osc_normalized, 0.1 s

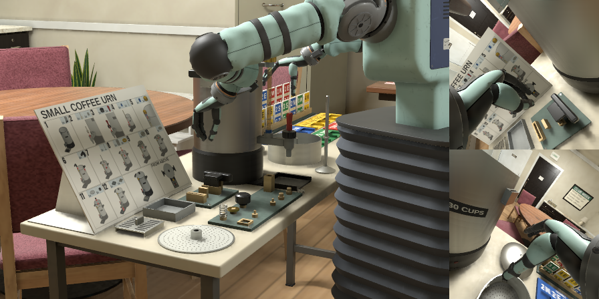R 528 -62 230, 13 33 -93, 90 35 25, 81, tips 13 -10 103, 18 89 104, 3 90 105. L 425 299 155, 0 0 -100, -94 -35 0, 6, tips 13 -30 105, 20 -51 106, 5 -46 105. Base. Camera -904 1415 548, 73 -64 -24, -66 -75 0

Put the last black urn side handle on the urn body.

[0.000, 0.000, 0.000, 0.000, 0.000, 0.000, -1.00, 0.000, 0.000, 0.000, 0.000, 0.000, 0.000, 0.000, 0.000, 0.000, 0.000, 0.000, 0.000, 0.000, 0.000, 0.000, 0.98, 0.000, 0.015, 0.000, 0.000, 0.000, 0.000, 0.000, -0.018, 0.001, 0.000, 0.000, 0.000]
